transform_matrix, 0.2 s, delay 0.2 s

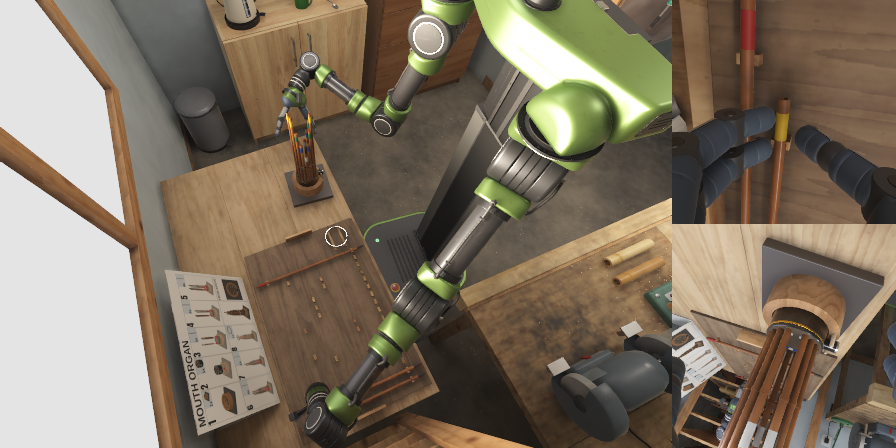R 464 -377 937, 18 66 -73, -90 -19 -39, 126, tips 0 -75 146, 12 74 147, -12 74 147. L 606 527 813, -2 16 -99, 11 -98 -16, 13, tips 0 16 145, 12 -14 146, -12 -15 147. Base. Camera 559 502 1911, -12 -43 -90, -96 28 0
right matrix: 0.389 -0.904 0.179 0.464 -0.732 -0.185 0.656 -0.377 -0.560 -0.386 -0.733 0.937; gripper: 0.126; thumb: 0.000 -0.075 0.146; index: 0.012 0.074 0.147; middle: -0.012 0.074 0.147
left matrix: 0.994 0.105 -0.017 0.606 0.107 -0.982 0.156 0.527 0.000 -0.157 -0.988 0.813; gripper: 0.013; thumb: 0.000 0.016 0.145; index: 0.012 -0.014 0.146; middle: -0.012 -0.015 0.147
base: 0.000 0.000 0.000

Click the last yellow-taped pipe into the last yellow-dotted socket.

left matrix: 0.993 0.114 -0.020 0.604 0.116 -0.979 0.167 0.530 -0.001 -0.168 -0.986 0.797; index: 0.012 -0.015 0.146; middle: -0.012 -0.015 0.146
